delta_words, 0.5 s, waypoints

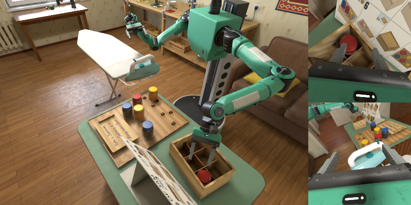R -119 479 1246, 32 28 -91, -95 10 -31, 110. L 185 652 373, -25 75 -61, -93 -1 36, 64. Base. Camera 803, 0 67 74, 100 1 0

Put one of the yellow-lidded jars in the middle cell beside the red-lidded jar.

R right 0 tipaway 0 L left 69 up 10 away 107 tipnear 1 cw 11 open 4 B500500500
